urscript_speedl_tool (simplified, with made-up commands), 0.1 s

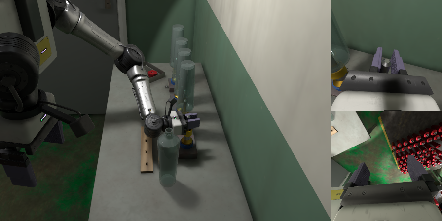R -210 376 384, 0 100 0, -15 0 -99, 94. L 131 758 983, 97 0 24, 24 0 -97, 24. Base. Camera 915, 1 59 81, 100 -2 0

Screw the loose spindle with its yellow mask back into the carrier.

right: speedl(in_tool([0.000, 0.000, 0.000, 0.00, 0.00, 0.00]), a=5)
right: rq_move(0)
left: speedl(in_tool([0.000, -0.075, -0.029, 0.13, 0.00, -0.01]), a=5)
left: rq_move(192)
set_base([0.001, -0.003, -0.01])
